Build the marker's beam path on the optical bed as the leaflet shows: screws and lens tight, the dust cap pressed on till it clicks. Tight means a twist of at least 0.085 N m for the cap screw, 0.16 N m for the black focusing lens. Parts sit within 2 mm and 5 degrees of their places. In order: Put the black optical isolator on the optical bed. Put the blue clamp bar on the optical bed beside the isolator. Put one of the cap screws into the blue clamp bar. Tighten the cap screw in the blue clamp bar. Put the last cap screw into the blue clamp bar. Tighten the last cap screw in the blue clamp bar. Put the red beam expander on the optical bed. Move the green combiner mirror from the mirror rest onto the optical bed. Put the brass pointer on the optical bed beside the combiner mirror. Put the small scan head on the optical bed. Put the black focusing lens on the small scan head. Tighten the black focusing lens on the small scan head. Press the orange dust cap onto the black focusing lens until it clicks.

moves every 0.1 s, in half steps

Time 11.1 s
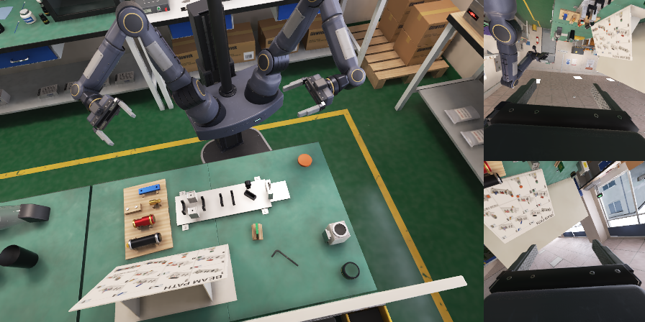C560 R384674392571507430567460563110e396627470 L525677416406507466534504406110e554630497

R500498502 L500500502
R500500500 L502500502
R500502498500500502460 L504498504500500498464
R501508490499500508460 L509498511501500494500
R500516480500498516460 L514500520499500488500
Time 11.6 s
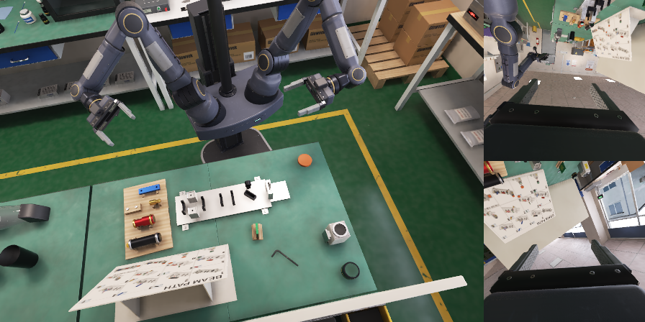C560 R384674391571508430567461563106e396627469 L525677417406508466534504406105e554630498

R500528468501496526460 L525500531500500480500
R499538454502496538464 L536500542501500472500
R500546442501494544500 L545502551502500464500
R499552434502490551500 L552502560503500458500
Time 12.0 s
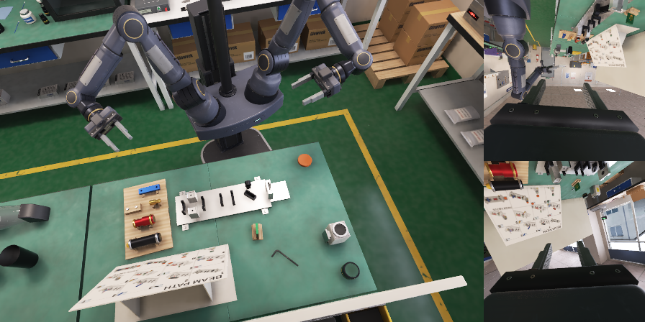C560 R384681382569525432572477565049e397626460 L532677424409524466535499406074e549627506

R498556429504486555500 L559504565503502454500
R498556431504484553500 L559506567505502456500
R498556429504482551500 L559506567505504456500
R496554431504480551500 L559508567505504454500
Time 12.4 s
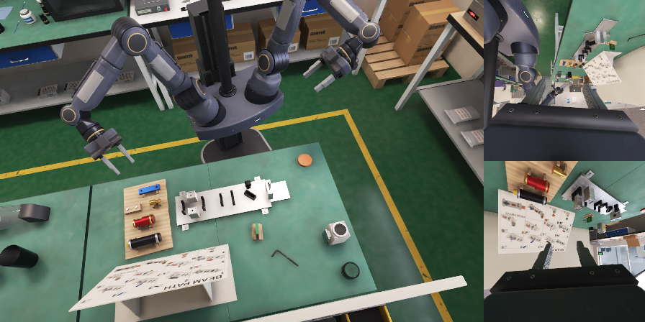C560 R383695365560556442566506575048e401626443 L546678440424557468532489406074e542626517

R496556431506478551500 L563510569505506454500
R496554431509474549500 L565512570505506454500
R496554431511472547500 L563514567507506455500
R495554433511472545500 L563514567507506455500
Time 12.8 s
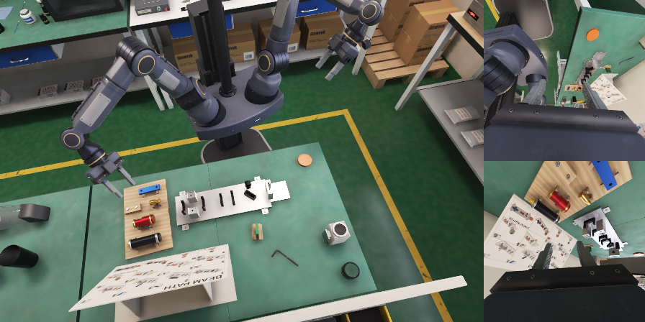C560 R382708349544579457544522587048e408631424 L560681455447581473523483404074e535626525

R495552433513470544500 L565514570507508453500
R493550435515468542500 L565516570509508455500
R493552435516466540500 L565518570511508455500
R493552433518464538500 L567518570511508455500
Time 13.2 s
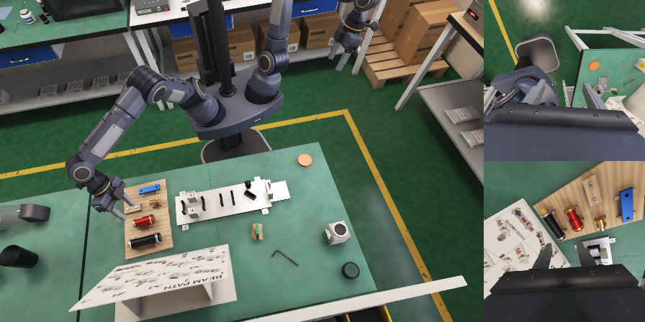C560 R381718336527593474518522596048e415642405 L572684468473594480514483402074e528627532

R493548437520466534500 L565518570511508455500
R494546441519468530500 L565520570511508455500
R495542451517472524500 L564522572511508455500
R496538465514478518500 L566522572513508457500
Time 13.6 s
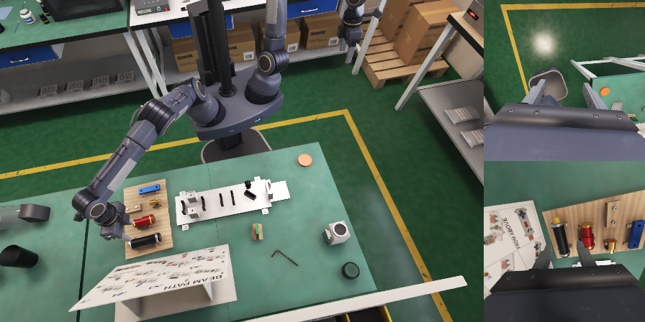C560 R380730321506600495486506599048e418660389 L588689485509599489502489401074e521628538

R496530477509486513500 L567522570513508457500
R499520488505492507500 L565524570515508455500
R500510496 L559522565515506459500
R498506500 L552520556512506465500
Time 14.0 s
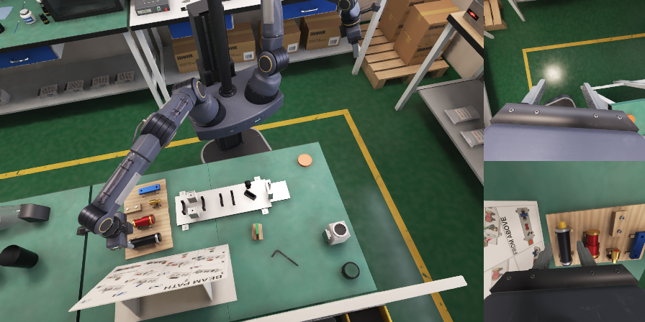C560 R380735317500600501478500598048e418667385 L602693499538592498495500400074e514630541

L543518545509506471500
L530514534508504479500
L520508522506502487500
R502498502500500502500 L509504511503500492500
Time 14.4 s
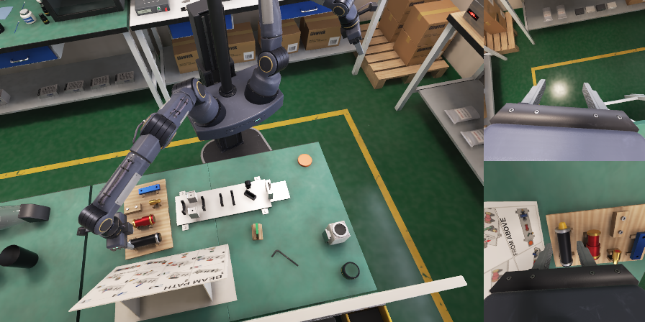C560 R380736317501600500478500598048e417668385 L610696507553585502492507401074e511630541

L503502506
hold
hold
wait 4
R500496504 L500500504
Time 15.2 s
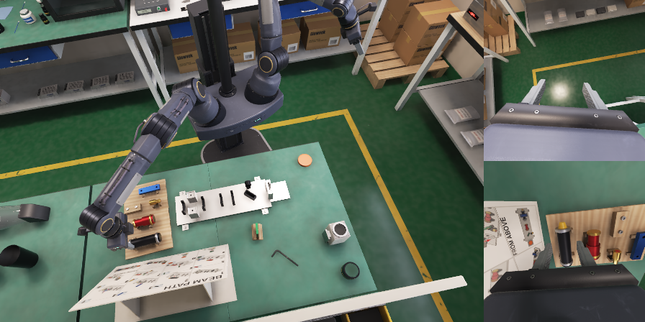C560 R380736317500600500478500598048e418667385 L610697507554584503493508401074e510630541

hold
hold
R500496502
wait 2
R500500502
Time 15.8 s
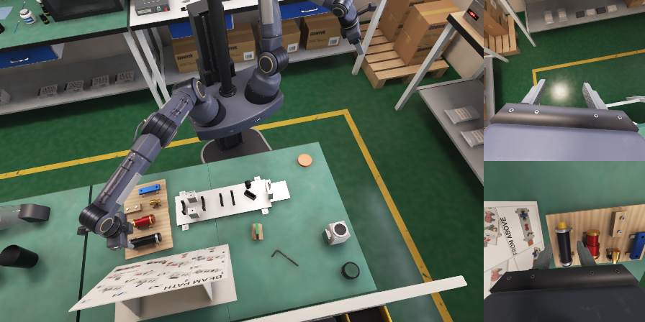C560 R380735317500600500478500598048e418667385 L610697507554584503493508401074e510630541

R500504502
R500516502
R498530500498498500500
R498540500
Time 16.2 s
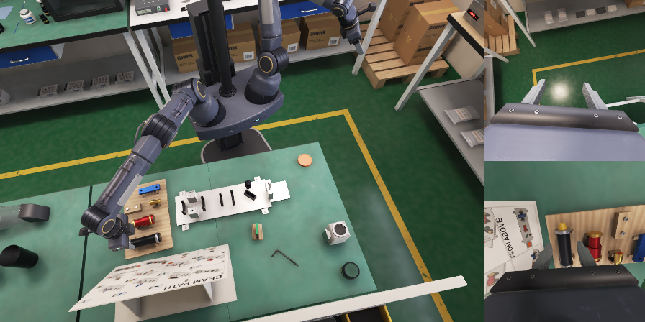C560 R380738317500600500478500598048e418668384 L610697507554584503493508401074e510630541

R498546500500498500500e505524489
R500540500
R500528500
R500516502
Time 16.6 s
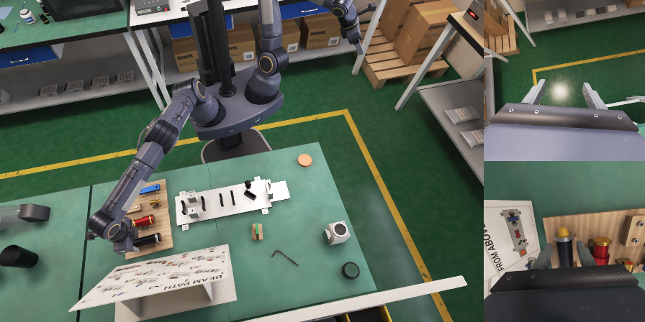C560 R379748316500600500477500597048e419672382 L610697507554584503493508401074e510630541

R500506502
hold
hold
R502498502500498500460
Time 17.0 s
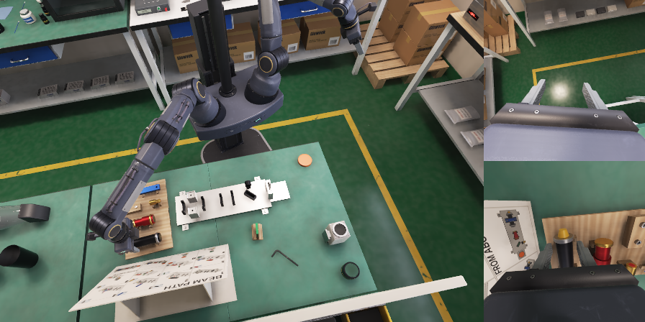C560 R379749316500600500477500597048e419673382 L610697507554584503493508401074e510630541

R500498502500498500460
R500498502500500500460
R500498502500500500460
R502498502498500500467
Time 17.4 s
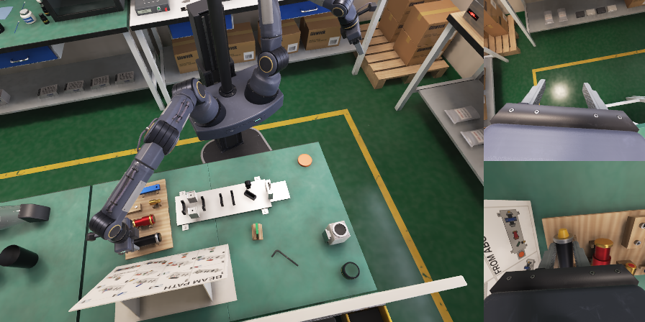C560 R379749316500600500476500597033e419673382 L610697507554584503493508401074e510630541

hold
hold
hold
hold
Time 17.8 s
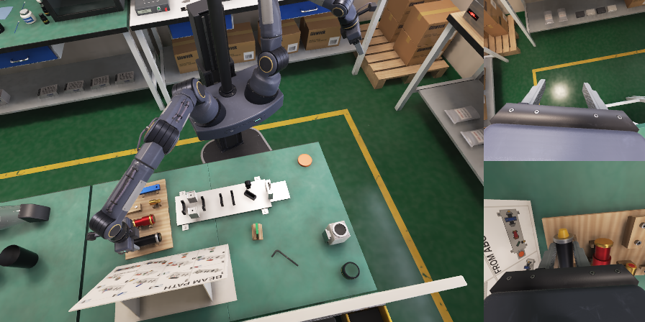C560 R379749317500600499476501597033e419672382 L610697507554584503493508401074e510630541

R500498502500500500500
hold
hold
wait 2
R500496502
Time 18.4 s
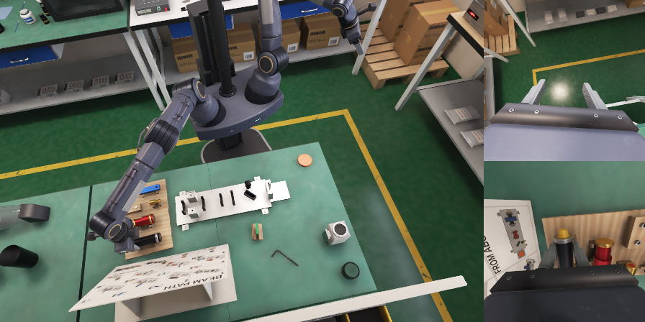C560 R379749317500600500476500597033e419673382 L610697507554584503493508401074e510630541

R500488502
R500480502
R504468504
R507460509
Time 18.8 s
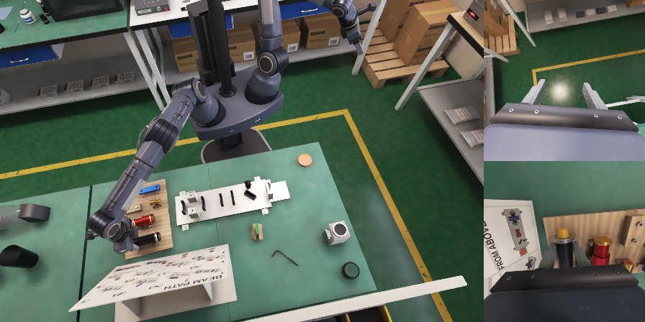C560 R380746317500600500476500597033e419671383 L610697507554584503493508401074e510630541

R516452516
R530450523500502498500
R544450535 L502500504
R555456546500502500500
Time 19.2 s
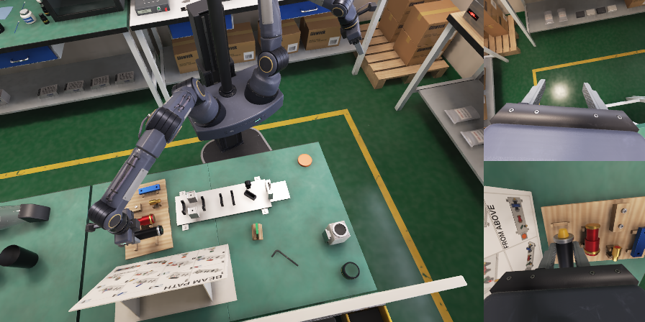C560 R385736321500600499477501597033e424661388 L610697507554584503493508401074e510630541

R566462556500502500500e559434547
R572470560502504500500
R576480563 L500500502
R575490565500502498500
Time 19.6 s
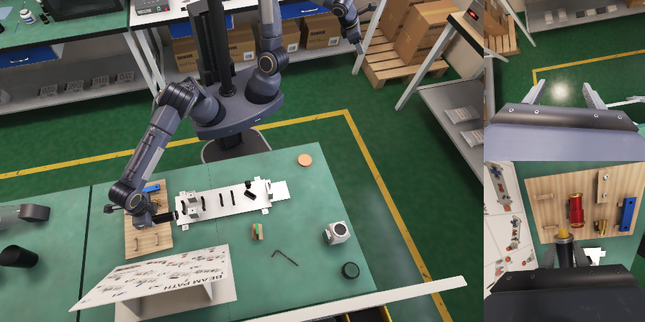C560 R401731334499600499479500598033e437647400 L610697508554584503493508401074e510630541

R576500563500502498500
R572508560
R563516551502504500500
R551522544
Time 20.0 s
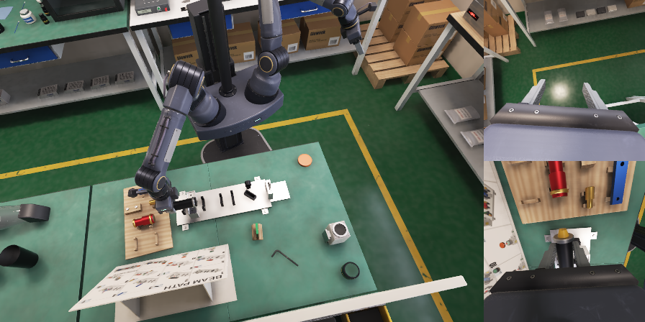C560 R416733346499600499481501598033e445639411 L610697508554584503493508401074e510630541

R539524532500502498500
R526522521e517502508
R511516511
R505512507
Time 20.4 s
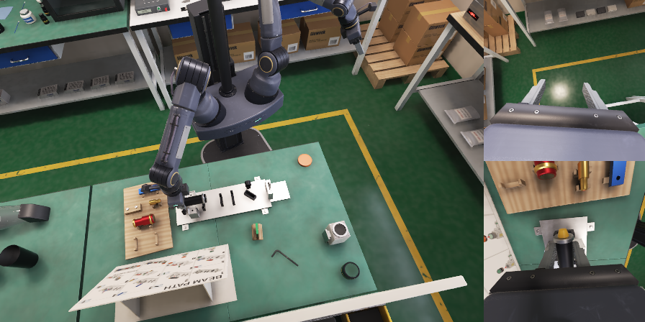C560 R423738351500600499482501598033e449639413 L610697508554584503493508401074e510630541

R502506504
R500502502
hold
hold
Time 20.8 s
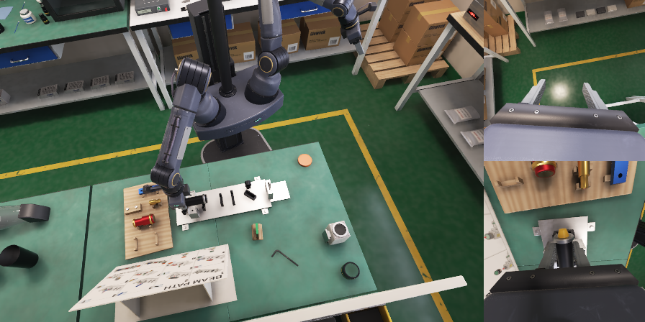C560 R423740351500600499482500598033e449639413 L610697508554584503493508401074e510630541

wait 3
R498498502500500500500
R498500502500500502500
R498506502500500504500
R498510502498500504500
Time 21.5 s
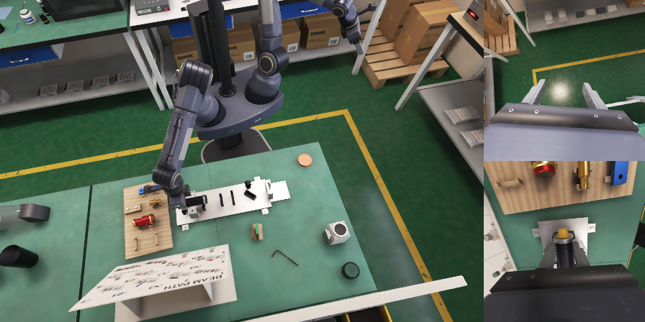C560 R423741351497600499482500598033e450640412 L610697508554584503493508401074e510630541

R498514500498500504500
R500516500
R500514502
R500508502500500500500
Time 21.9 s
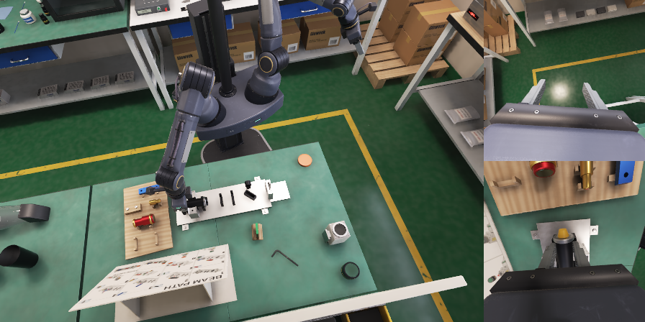C560 R422745351496600498482501598033e451641411 L610697507554584503493508401074e510630541

R500504502
R500500502
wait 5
R500500502500500500514
hold
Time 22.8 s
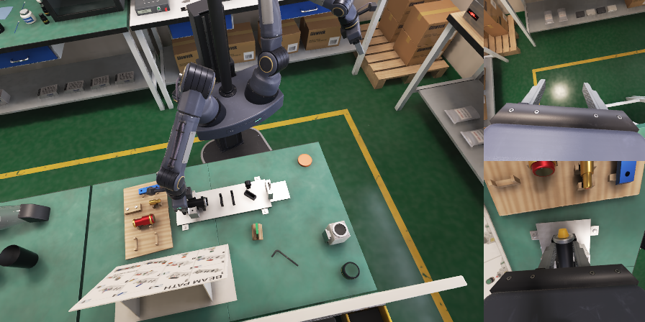C560 R423746351495600499482501598033e452642410 L610697508554584503493508401074e510630541

hold
hold
hold
hold
R498498502
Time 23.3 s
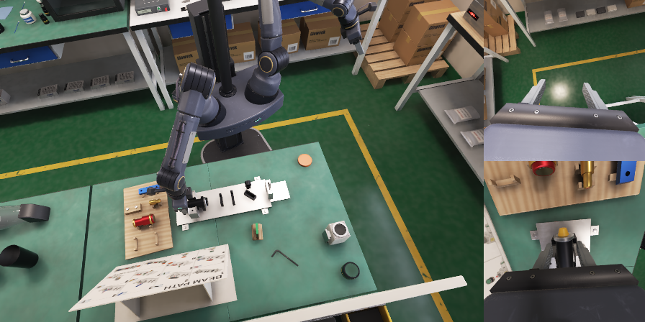C560 R423746351495600499482501598047e452642410 L610697508554584503493508401074e510630541

R498496502
R498492502
R500484502
R497472506500500502500
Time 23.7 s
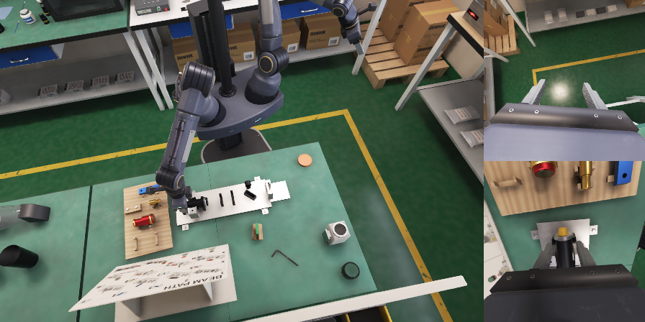C560 R423743351495600499482500598047e452641411 L610697508554584503493508401074e510630541

R491462509500500504500
R480456516497500508493
R469450525496498516500
R454454537495498524500
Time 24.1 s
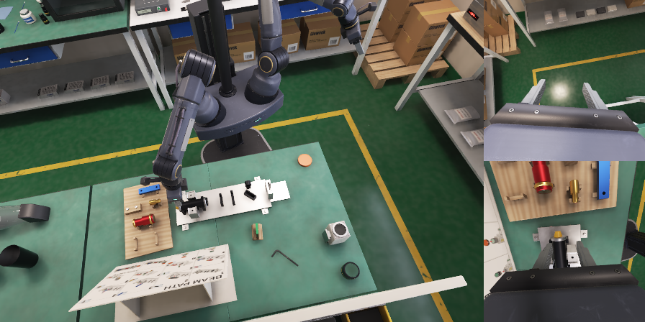C560 R417733355486599496481501598047e452637418 L610697508554584503493508401074e510630541

R440466548495498530500
R430480553492496535500
R423498556492496539500
R426516552494496538500
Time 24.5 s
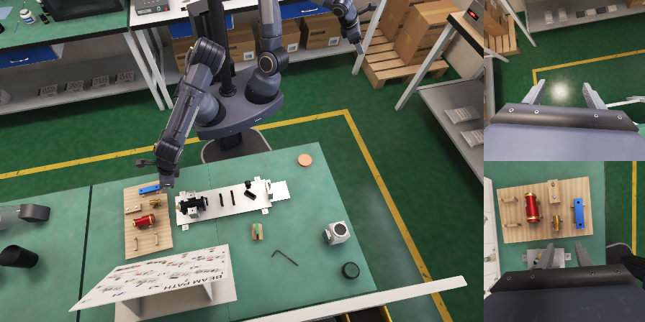C560 R402731367461592490478501598040e459635428 L610697508554584503493508401074e510630541

R432528547494498534500
R443534538495498528500
R457534527498498520500
R468528517499500512500
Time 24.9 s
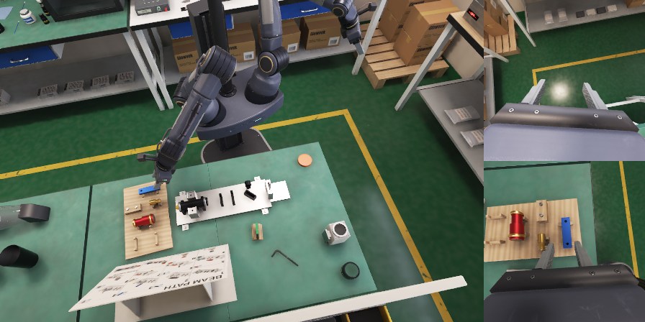C560 R391738374446583487477500597040e467640425 L610697508554584503493508401074e510630541

R479520510499500506500
R489512505
R496506502
hold
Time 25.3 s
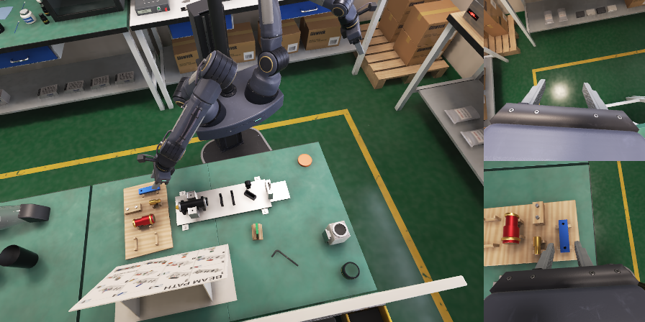C560 R389740374444582487477500597040e467642422 L610697508554584503493508401074e510630541

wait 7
R498500500
hold
hold
hold
R496504502
R492508499
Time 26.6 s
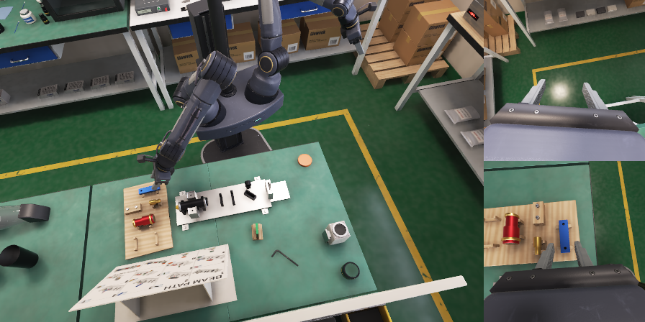C560 R389741374445582487476500597040e467643421 L610697508554584503493508401074e510630541

R486518498498500502500
R478528496
R472536495
R470538495
